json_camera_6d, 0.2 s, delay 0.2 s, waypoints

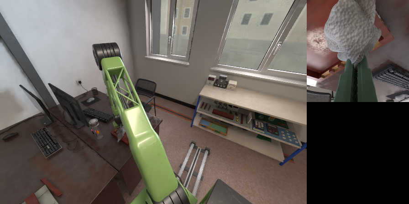R -311 242 1090, -21 53 82, -87 29 -41, 4. Base. Camera 979, 0 -81 -58
{"arm": {"position": [-0.311, 0.242, 1.090], "rotation": [0.451, 0.798, -0.400, -0.868, 0.287, -0.405], "gripper": 0.004}, "base": [0.000, 0.000, 0.000]}

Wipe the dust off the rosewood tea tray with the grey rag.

{"arm": {"position": [-0.312, 0.242, 1.090], "rotation": [0.450, 0.796, -0.405, -0.869, 0.286, -0.403], "gripper": 0.000}, "base": [0.000, 0.000, -0.073]}
